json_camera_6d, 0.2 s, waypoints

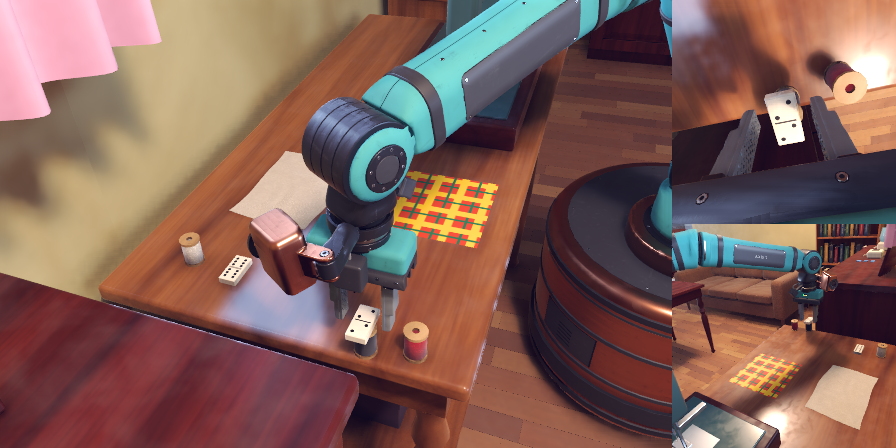R 34 104 722, 6 78 62, 92 19 -33, 48. Camera 587, -6 -79 -61
{"arm": {"position": [0.034, 0.104, 0.722], "rotation": [0.378, -0.592, 0.712, 0.924, 0.190, -0.333], "gripper": 0.048}}

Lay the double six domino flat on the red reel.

{"arm": {"position": [0.035, 0.063, 0.740], "rotation": [0.379, -0.591, 0.712, 0.924, 0.190, -0.333], "gripper": 0.048}}
